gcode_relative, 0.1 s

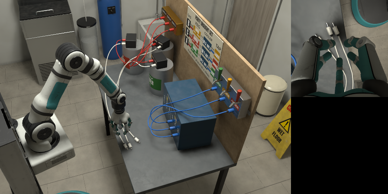R 483 25 129, 0 -7 -100, -16 99 -6, 42, tips 0 -29 147, 28 -9 147, 17 24 147, -17 23 147, -28 -9 146. Base. Camera -19 -1020 1452, 39 62 -68, 84 -54 0

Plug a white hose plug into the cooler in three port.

G91 G1 X16.1 Y-5.5 Z-2.2 A0.1 B-0.7 C-0.2 S42.6
